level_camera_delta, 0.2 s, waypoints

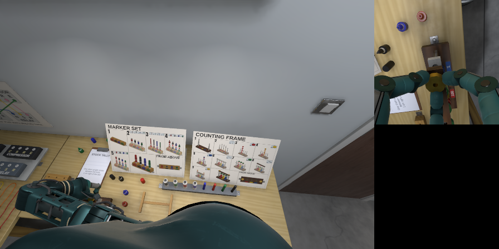R -416 753 183, 0 100 0, -71 0 -70, 20, tips 0 -20 151, 15 9 150, -15 9 150. Base. Head 25 52. Camera 1706, 0 79 62, 100 0 0

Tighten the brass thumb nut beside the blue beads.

R501499500500547500485t500514493i485491491m515490491 B500500500 E499500
